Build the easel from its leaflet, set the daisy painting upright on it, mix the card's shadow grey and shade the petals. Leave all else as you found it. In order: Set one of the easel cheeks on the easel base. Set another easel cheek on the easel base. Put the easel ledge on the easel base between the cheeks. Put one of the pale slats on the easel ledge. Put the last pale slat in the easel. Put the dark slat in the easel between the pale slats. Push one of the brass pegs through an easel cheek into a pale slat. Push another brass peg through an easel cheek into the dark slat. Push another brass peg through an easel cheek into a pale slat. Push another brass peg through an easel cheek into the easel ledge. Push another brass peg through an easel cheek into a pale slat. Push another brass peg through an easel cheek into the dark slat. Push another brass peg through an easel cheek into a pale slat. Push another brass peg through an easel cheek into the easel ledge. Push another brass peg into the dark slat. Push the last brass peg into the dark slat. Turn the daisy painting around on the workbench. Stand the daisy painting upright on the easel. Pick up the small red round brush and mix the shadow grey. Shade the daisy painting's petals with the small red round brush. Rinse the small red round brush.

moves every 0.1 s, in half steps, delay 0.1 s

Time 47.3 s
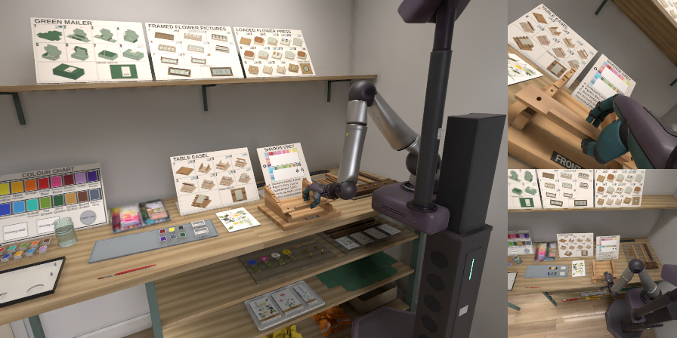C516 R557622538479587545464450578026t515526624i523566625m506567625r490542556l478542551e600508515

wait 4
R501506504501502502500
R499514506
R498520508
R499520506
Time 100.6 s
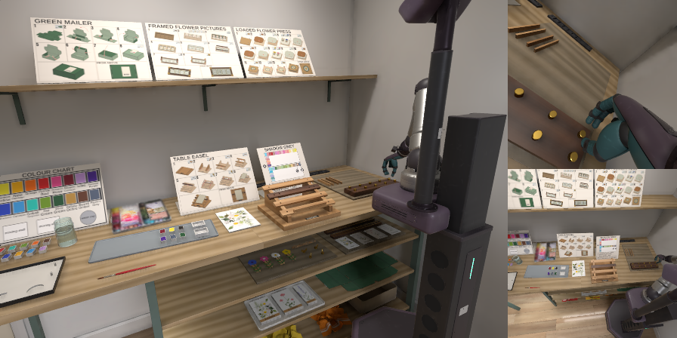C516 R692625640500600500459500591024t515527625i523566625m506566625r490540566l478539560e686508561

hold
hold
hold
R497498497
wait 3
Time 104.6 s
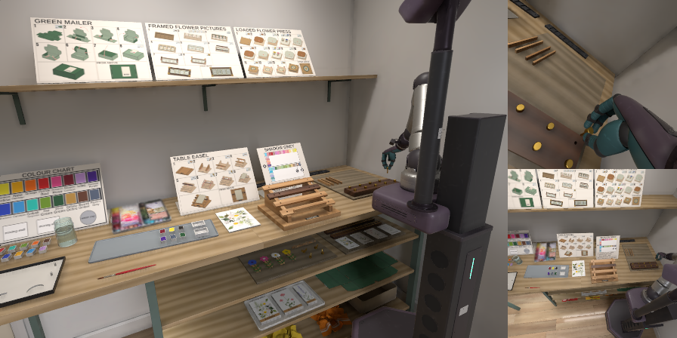C516 R688613640499600501461499592005t516536624i524556625m506557625r490542556l478542551e681502556

R438378499503512505500
R438378499503512505500
R436380499503510505500
R433382496503510505500
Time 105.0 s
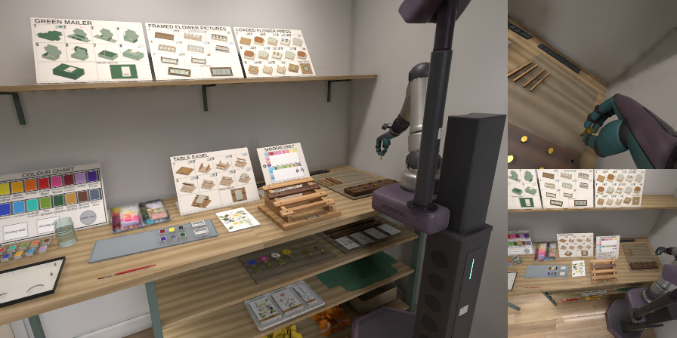C516 R677592640496600503468496595005t516536624i524556625m506557625r490542556l478542551e670493545

R420396490503512505500t499510497r500501499
R405412484502516507500
R388440478504518507500
R379464474506520508500
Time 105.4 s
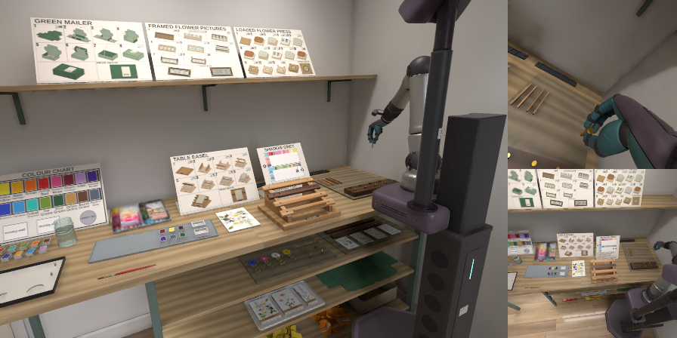C516 R663575639494600505475494597005t515536624i524556625m506557625r490543556l478542551e662488533

R371484470506520508500
R370492466506522508500
R375496463506520508500
R381498458506520508500
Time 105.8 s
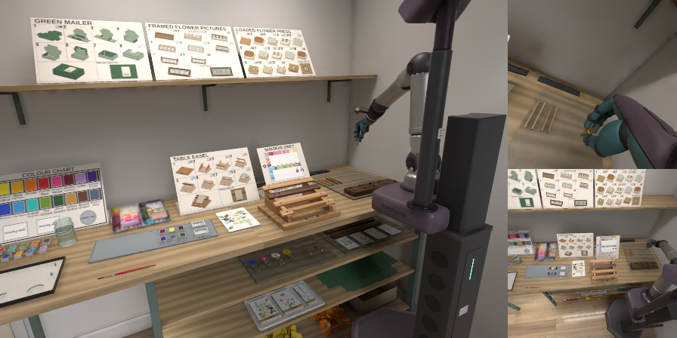C516 R641572634491599510488489599005t515536624i524556625m506557625r490543556l478542551e657486523

R387498455506518508500
R392500452507518506500
R396500447507518506500
R395500441507518506500
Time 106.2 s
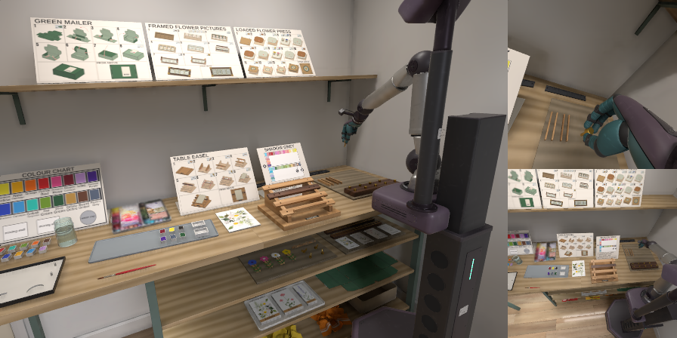C516 R621572626488598515499485599005t515536624i524556625m506557625r490543556l478542551e654486517

R393498434507518506500
R390496429509520506500
R391500423509520504500
R394508420509520504500
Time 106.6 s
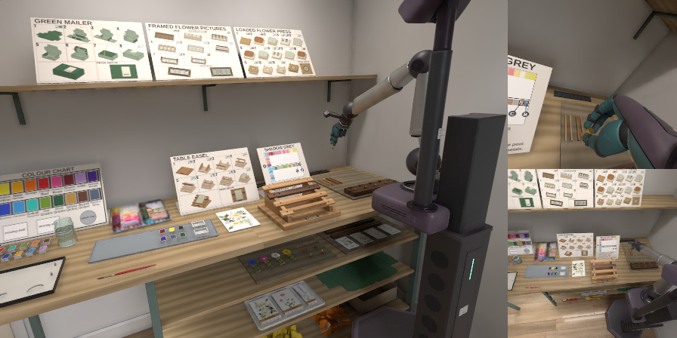C516 R602572615487597520510481598005t515536624i524556625m506557625r490543556l478542551e653485513

R397520419509520506500
R403534418507520506500
R410550416507520506500e426514500
R420566416507518504500
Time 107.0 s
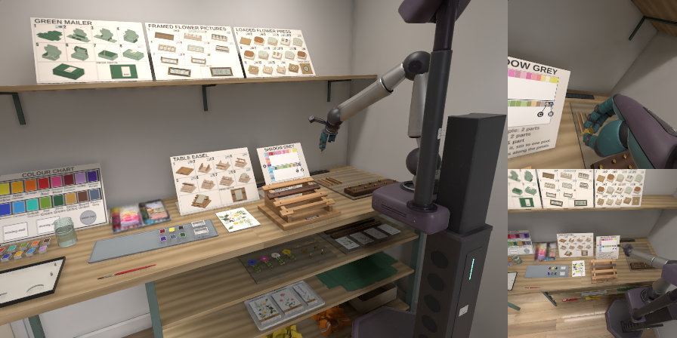C516 R584576602488596527522477595005t515536624i524556625m506557625r490543556l478542551e647486513

R426576416507518504500
R434582419507518504500
R441584432505516503500
R455584458504510501500
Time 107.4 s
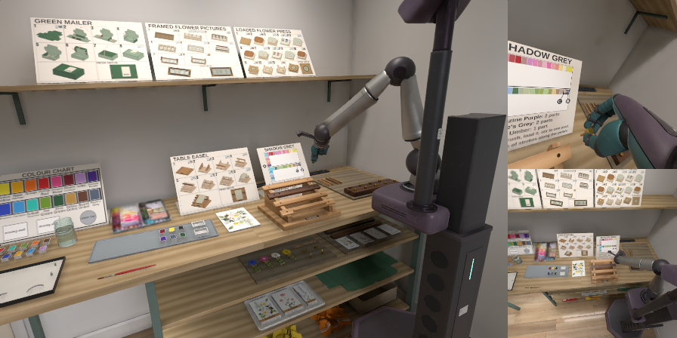C516 R571589588489594532533473590005t515536624i524556625m506557625r490543556l478542551e631490512

R473572483502506500500
R488544499
hold
hold
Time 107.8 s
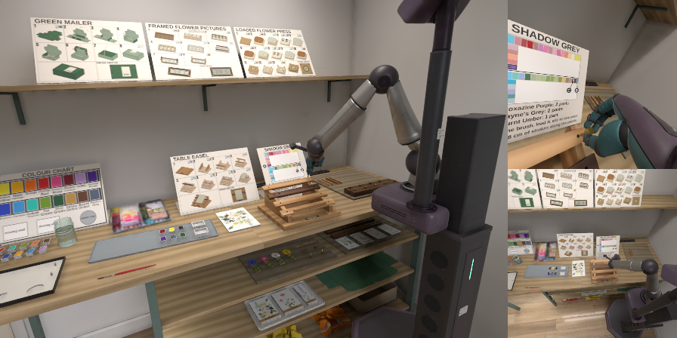C516 R566600584490593534536472589005t515536624i524556625m506557625r490543556l478542551e617496512

R504498499
hold
R502502500
R501510504
R502518507
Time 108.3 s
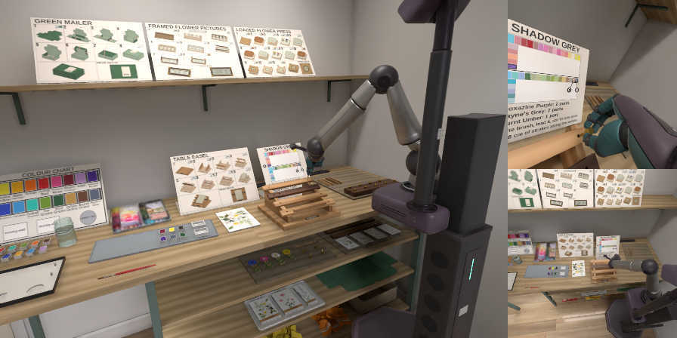C516 R566600584490594534536472589005t515536624i524556625m506557625r490543556l478542551e617496512

R502520509t500510497i499494498
R502518507
hold
hold
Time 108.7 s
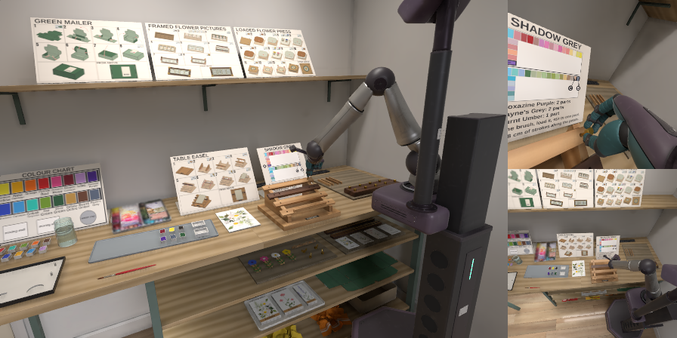C516 R565604586490594534536472589005t515536624i524556625m506557625r490543556l478542551e614498512

hold
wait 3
R504498499
hold
hold
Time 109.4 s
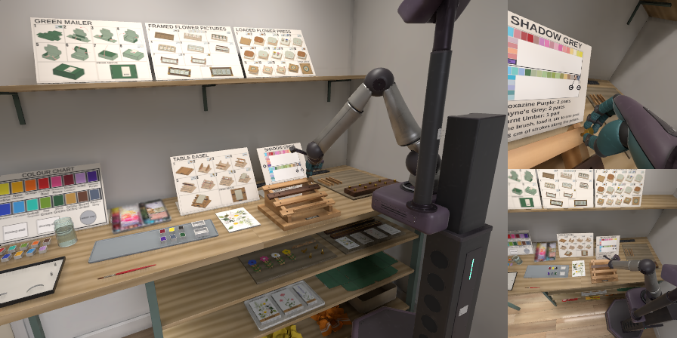C516 R566604586490594534536472589005t515536624i524555625m506557625r490543556l478542551e614498513

hold
R502500500
R502502500
R501506502
R501510502
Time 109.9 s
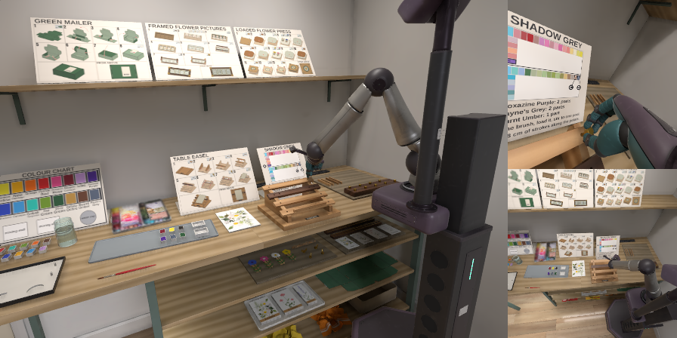C516 R566604586490594534536472589005t515536624i524555625m506557625r490543556l478542551e614498513

R501514504
R500516506
R500518506
R500518506
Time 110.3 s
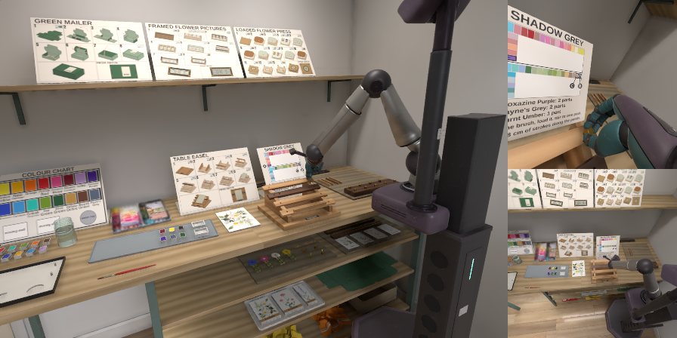C516 R565607587490594534536472589005t515536624i524555625m506557625r490543556l478542551e611499513

hold
R501504502
hold
hold
Rt500505499i499497499m500497499
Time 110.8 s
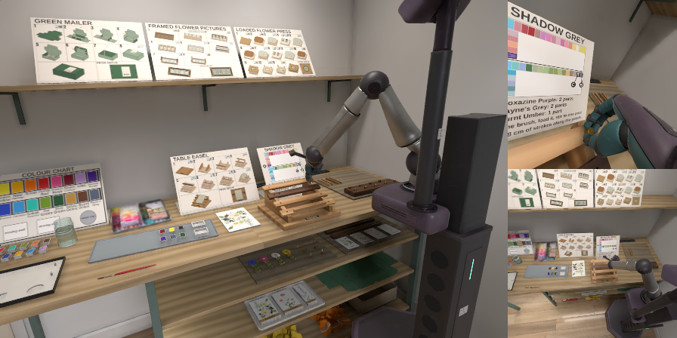C516 R565609588489594534536472589005t515536624i524555625m506557625r490543556l478542551e610501513

Rt501500500i500499500m500499500
Rt500498500i500502500m500502500
Rt500496500i500504500m500504500
Rt500491500i501510500m500509499r500499502l500499501
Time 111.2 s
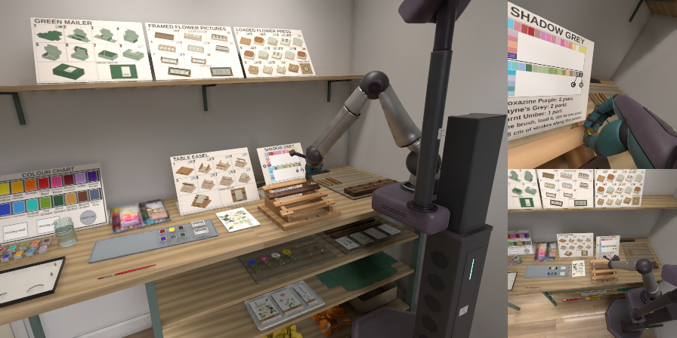C516 R565609588489594534536472589007t515535624i524557625m506558626r490543556l478542551e610501513

R502504500t500489501i500511500m500509500r500498506l500500503
Rt500488501i500507500m501505500r500499504l500499504
Rt500488501i499502500r500499503
Rt500489501r500499505l501498504
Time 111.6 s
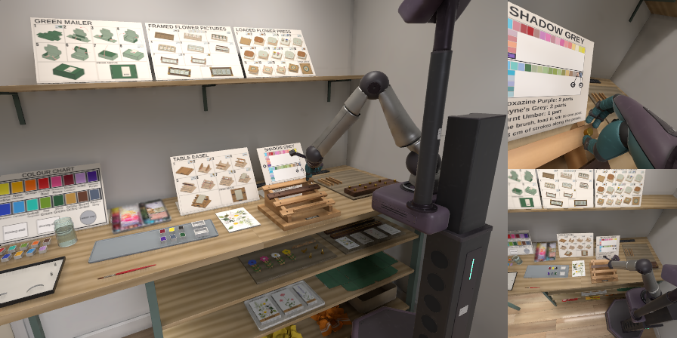C516 R565609588489593534537472589021t515531623i524567625m506567625r490541560l478541554e610501513

Rt500490501
Rt500491502r500500504l501499503
hold
Rr500500501l500500502
Rr500500501
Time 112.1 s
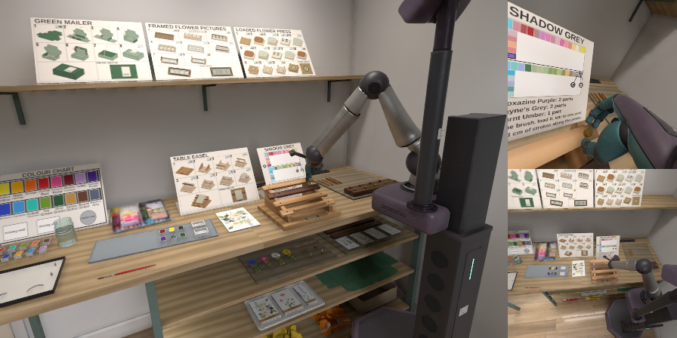C516 R565609588489594534537472589025t515526624i524567625m507566625r490540565l479539559e610501513

R507482498
R517442496t500493502
R532402506498498500500t500499501
R546384524496496499500t500506500
R556382541494494499500t500507499
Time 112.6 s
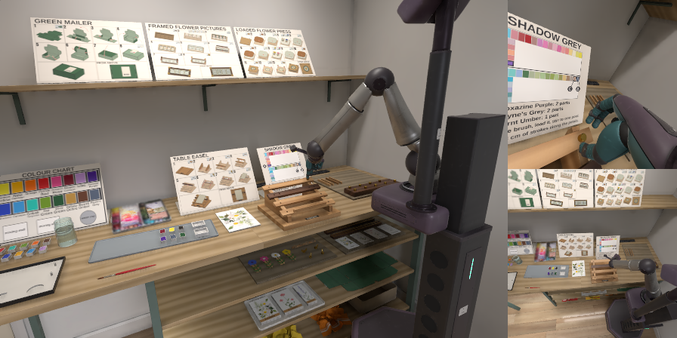C516 R567601588489594533536472589032t515520626i524566625m507566625r490540566l478539560e617496513

R557384551494492499500t500506499
R557386553494492499500
R559388554497492497500
R568396556497492497500
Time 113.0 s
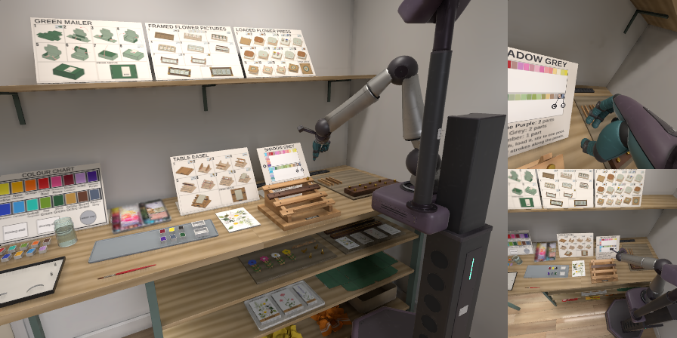C516 R575583594489595530533475591025t515526625i524566625m507566625r490540566l478539560e636488513

R581410562495492497500
R595432565492490498500
R607456568492490498500
R615476568493490496500
